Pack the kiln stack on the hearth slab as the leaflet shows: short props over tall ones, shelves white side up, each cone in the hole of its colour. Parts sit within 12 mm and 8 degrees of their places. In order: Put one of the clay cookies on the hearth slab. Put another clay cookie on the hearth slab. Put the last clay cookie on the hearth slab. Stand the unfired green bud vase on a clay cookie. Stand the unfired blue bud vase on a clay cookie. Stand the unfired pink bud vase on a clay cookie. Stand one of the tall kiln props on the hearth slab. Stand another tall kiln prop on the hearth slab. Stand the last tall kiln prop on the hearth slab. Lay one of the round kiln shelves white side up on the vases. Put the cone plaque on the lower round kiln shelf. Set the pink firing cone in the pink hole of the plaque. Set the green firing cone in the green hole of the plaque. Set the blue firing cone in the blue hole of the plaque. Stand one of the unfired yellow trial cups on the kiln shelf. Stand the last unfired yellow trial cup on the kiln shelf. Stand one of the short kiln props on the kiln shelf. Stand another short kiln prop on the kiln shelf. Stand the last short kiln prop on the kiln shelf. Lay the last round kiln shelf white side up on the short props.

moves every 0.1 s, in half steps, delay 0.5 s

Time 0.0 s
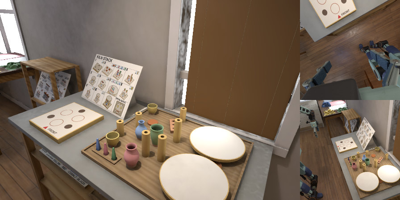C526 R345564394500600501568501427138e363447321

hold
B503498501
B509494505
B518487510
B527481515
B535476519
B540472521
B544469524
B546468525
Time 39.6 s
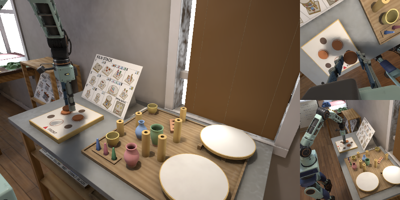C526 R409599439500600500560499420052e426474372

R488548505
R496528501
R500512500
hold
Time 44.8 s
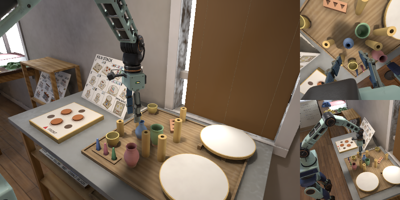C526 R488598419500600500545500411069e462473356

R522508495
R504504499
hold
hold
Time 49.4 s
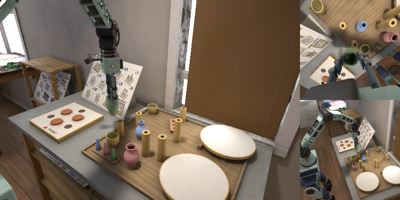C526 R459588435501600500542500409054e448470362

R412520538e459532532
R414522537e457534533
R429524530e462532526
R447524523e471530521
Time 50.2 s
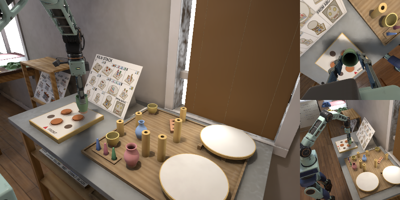C526 R419596452500600500542499409054e429482377

R500500500
hold
hold
R502512499
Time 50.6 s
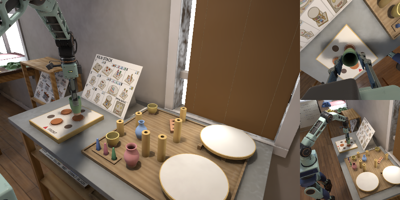C526 R411601455500600500542500409054e425487381

R502524499500498497500
R500526500
R500516500
R500508500
hold
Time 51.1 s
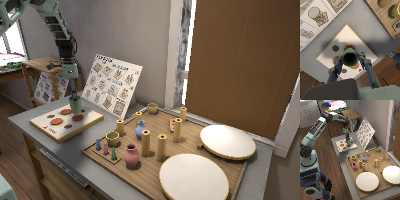C526 R411601456500600500542500409054e425487381

hold
R500500500
hold
hold
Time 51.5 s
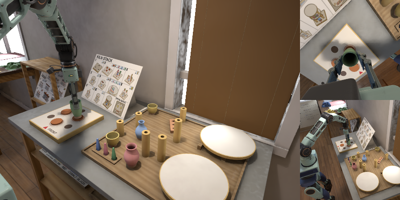C526 R411605455501600500543500410054e424489382

hold
R500502500500500500514
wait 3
R500494500
R500480500
R503464500
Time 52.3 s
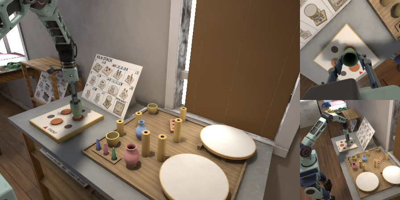C526 R411605455501600500543500410054e424489382

R510450497
R524448491
R546458480
R568472472498502501500
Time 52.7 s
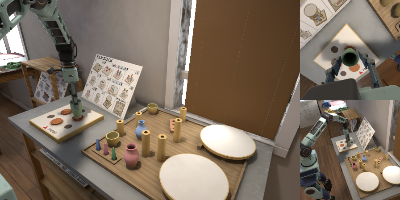C526 R411605455501600500543500410068e424489382

R585488468
R593498465
R596502462
R595504461
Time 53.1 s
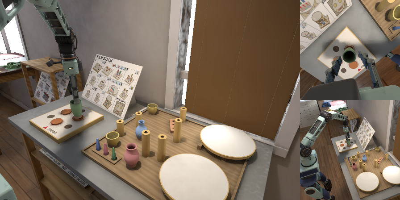C526 R413595455501600501543500410068e425483378

R594504464
R593504465498500501500e553496477
R594504464
R596506462
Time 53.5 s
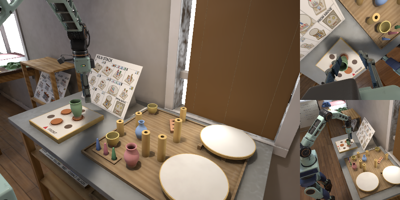C526 R431592448501600501542500409068e435476372

R594504464
R596504462
R596504462
R590506465
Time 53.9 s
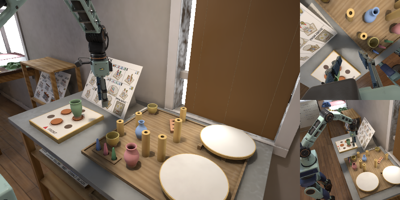C526 R452592440500600500542500409068e445474367

R583508468
R568512472
R543518483
R521518493500500500500
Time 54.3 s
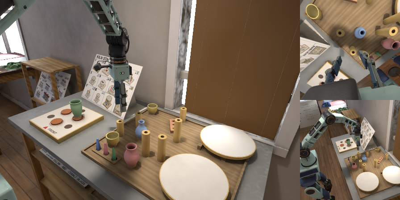C526 R473594431500600500542500409068e455474361

R509512498
R502506499
hold
hold
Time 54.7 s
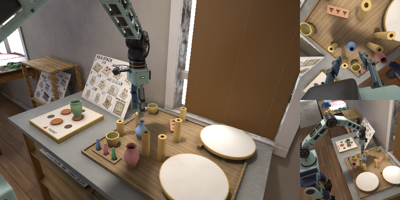C526 R491595424500600500542500409068e464476357

hold
R498518501
R498538501500498500500
R498558501e516532513
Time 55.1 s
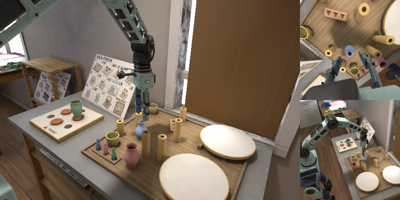C526 R494598423500600500542500409068e466478357

R500566500
R500564500
R500560500
R500546500
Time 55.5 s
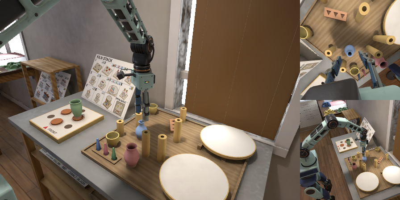C526 R494600423500600500542500409068e466478358

R500530500
R499516498
R500506500
R500502500
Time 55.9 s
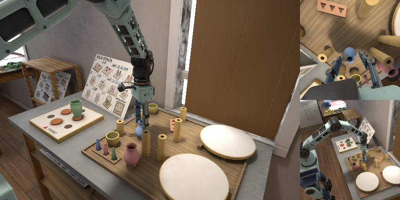C526 R494613423500600499543500410068e469486362

hold
hold
hold
R498500501500500500474
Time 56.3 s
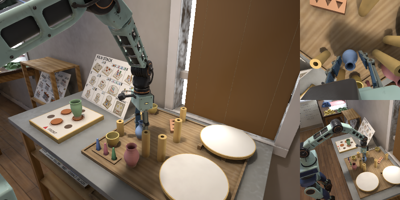C526 R494621423500600500543500410068e470491364

hold
R500500500
hold
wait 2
R500490500
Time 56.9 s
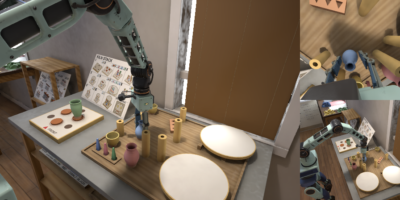C526 R494621423500600500543500410066e470491364

R498474501
R491454502
R484438503
R471432506
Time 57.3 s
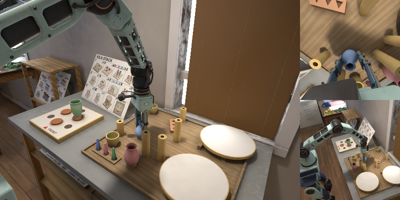C526 R494621423500600500543500410051e470491364

R456436510
R443446513
R430454516
R419464515
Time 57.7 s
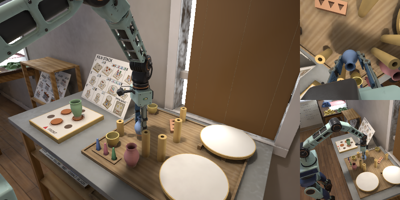C526 R493614423500600500543500410051e468487363

R407472519e460476505
R400480520
R400486520
R401488522
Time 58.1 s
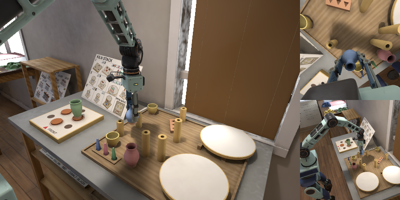C526 R482601426500600500543500410051e461477360

R400490520
R400490520
R402488519
R403488520
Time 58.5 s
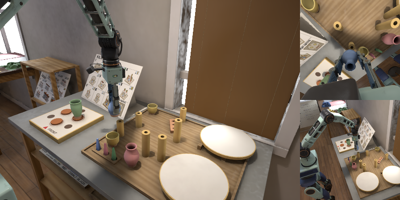C526 R461595430500600500543500410051e452471361

R401490522
R400492520
R400492520
R404498519e458514519
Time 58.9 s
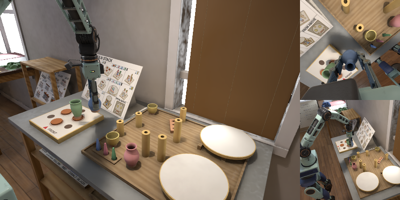C526 R439593434500600500543500410051e441470365

R407506519e461520522
R419520518e461526522
R427532516e461532525
R442546511e468536527
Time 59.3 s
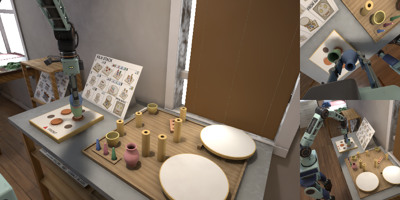C526 R417591439500600500543500410051e429470368

R456558510e476540528
R471562506e482538525
R486554501e488530517
R494538499e495522512
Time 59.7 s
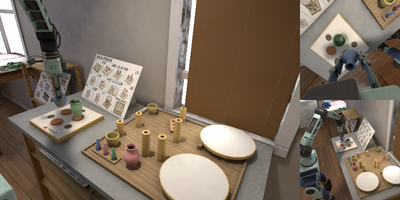C526 R397594443500600499543499410051e420474373

R500518500e498512507
R500504500e500504503
R500500500
hold
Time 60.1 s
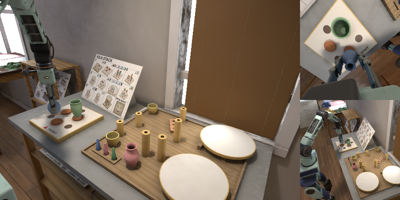C526 R388606445500600499543499410051e414483379

hold
R499510498500500497500
R499522498
R499524498
R500516500
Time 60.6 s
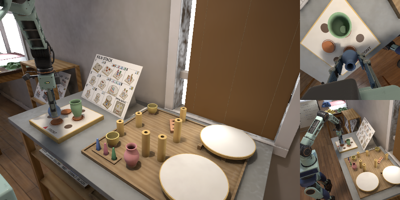C526 R388610445499600500543500410051e413486380

R500508500
R500502500
hold
hold
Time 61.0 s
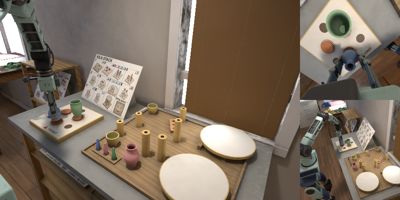C526 R388613445501600500543499410051e412488381

R500500500500500500519
hold
hold
hold
hold
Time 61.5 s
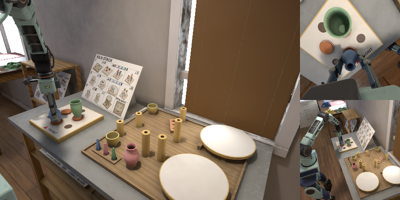C526 R388615445501600500543500410051e412489382

hold
R500490500
R500474500
R500452500
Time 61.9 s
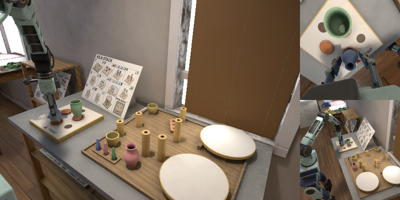C526 R388615445501600500543500410070e412489382

R502432499
R507422496
R517426489
R532438479
R550454469
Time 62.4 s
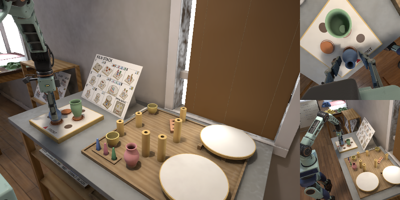C526 R388612445501600500543500410070e412487381

R565470459e544458466
R579488451e547462466
R589500445
R591504443
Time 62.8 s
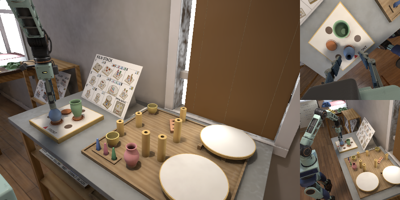C526 R390596444501600501543500410070e414477375

R586504444
R588504443
R591504443
R589504445498500501500
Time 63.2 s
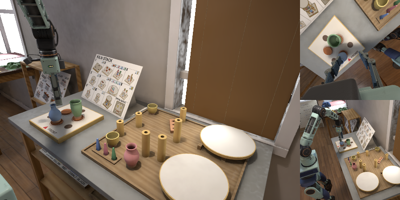C526 R403589435501600501543500410070e422467367

R588504446
R589504445
R586504444
R589506442e542492466
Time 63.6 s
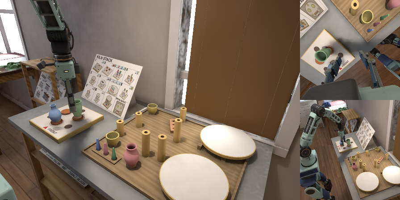C526 R423590422501600501543500410070e431461358

R591506443
R589504445
R588504446
R588506443
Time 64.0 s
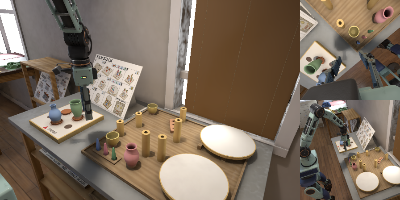C526 R443591410500600500543500410070e440457351

R585508446
R579510451500500500500
R560512463
R539518475
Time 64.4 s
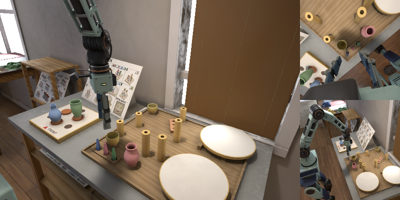C526 R463593398500600500543500410070e448456343

R517518489
R507512496
hold
hold
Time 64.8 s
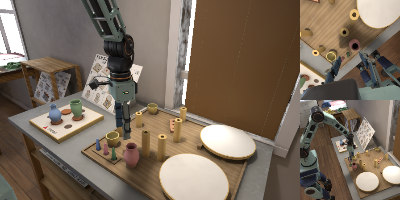C526 R481594386500600500543500410070e457456337

hold
R502516499
R503536497
R504554499
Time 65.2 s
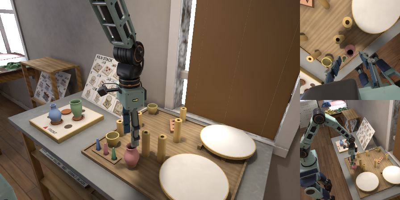C526 R487598382500600500543500410070e460458336

R503564500
R502564499
R500556500500502500500
R500542500
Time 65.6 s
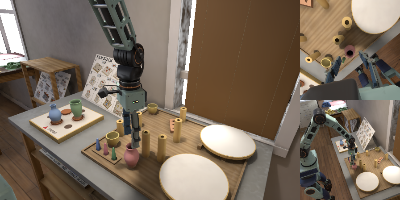C526 R487600382500600500543500410070e461459337

R500530500e513520513
R500516500e509510505
R500506500e503504503
Re498502501
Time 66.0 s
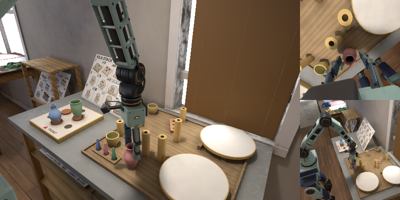C526 R488614382500600500543500410070e466467344

R500500500
hold
hold
R500500500500500500474
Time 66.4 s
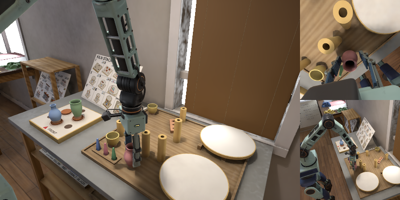C526 R488619382500600500542500409070e469471347

hold
hold
hold
hold
hold
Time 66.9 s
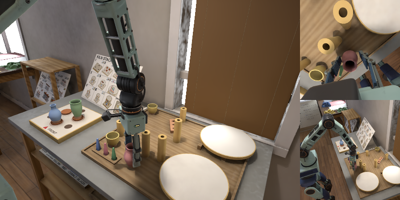C526 R488619382500600500542500409070e469471347

R498492501
R498476501
R492456506
R481440515
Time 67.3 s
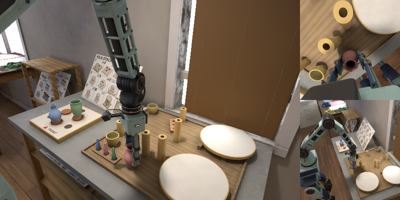C526 R488619382500600500542500409053e469471347

R472436526
R460442536
R449452545
R439460555
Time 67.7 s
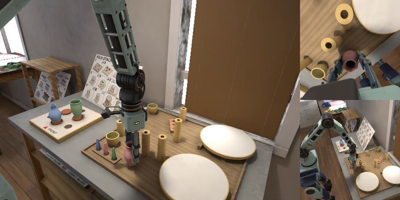C526 R488616382500600500542500409053e468470346

R433470563
R425476569e465498526
R424482568e469504528
R424484568e466506531
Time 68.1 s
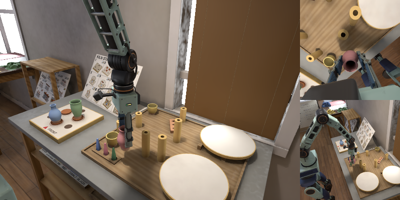C526 R480603389500600500542500409053e460462343

R425486567e467510532
R424486568e465512534
R424486568e465514534
R424484568e467516535
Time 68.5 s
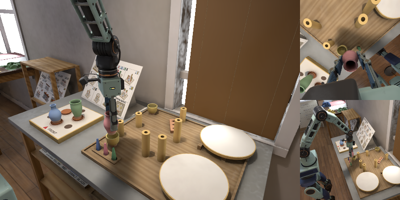C526 R464596403500600500542500409053e451459347

R424486568500498500500e467520535
R424486568e465524536
R422486569e464526535
R425484569e464528535
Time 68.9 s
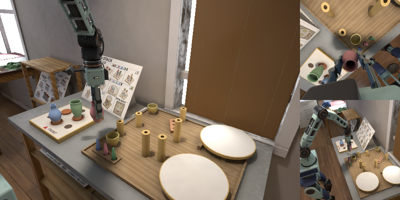C526 R447593418500600499542500409053e443461355

R424486568e462532536
R424486568e461536537
R424488568e461542537
R425492567e459550539
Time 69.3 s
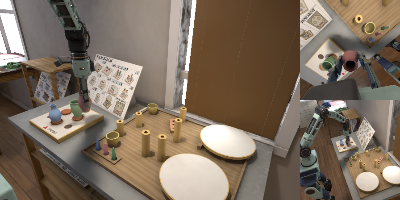C526 R430590433500600499543499410053e435466363

R430502563e459556539
R436512558e460560536
R445528550e463566533
R452542542e466570531
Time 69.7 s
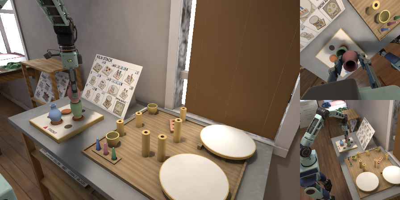C526 R413586449500600499543499410053e427474372

R461556535e470570527
R472566526e478566523
R483566517e487554516
R492558509e492540509
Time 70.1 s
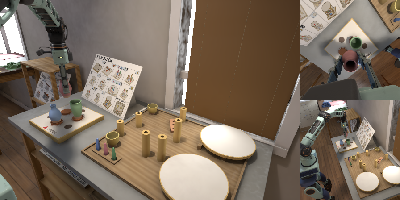C526 R398588462500600499543499410053e418487381

R497540503502500499500e497522503
R500520500502500499500
R500504500
hold
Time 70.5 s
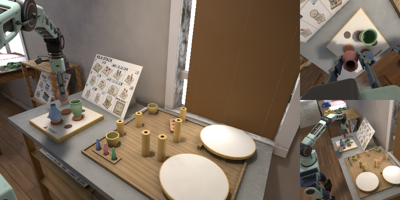C526 R390601469500600499543499410053e411503388

hold
hold
R504510502
R507522502
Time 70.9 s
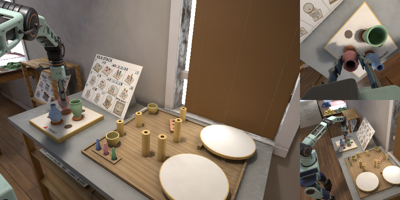C526 R390608470500600500543500410053e410510389

R506524501
R503518500
hold
R500502500
hold
